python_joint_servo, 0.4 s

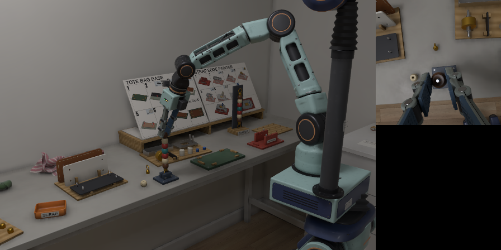R joints 17 26 53 103 -43 47 -126, 553 200 206, 38 2 -92, 4 -100 -1, 25. Torso joints 330. Base. Camera -504 1171 677, 66 -69 -30, -72 -69 -1
arm.servo_j([0.295, 0.452, 0.927, 1.804, -0.752, 0.820, -2.198])
arm.gripper.move(0.025)
torso.move(0.330)
base.move(0.000, 0.000, 0.000)

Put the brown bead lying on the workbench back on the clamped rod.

arm.servo_j([0.291, 0.461, 0.925, 1.798, -0.752, 0.826, -2.200])
arm.gripper.move(0.040)
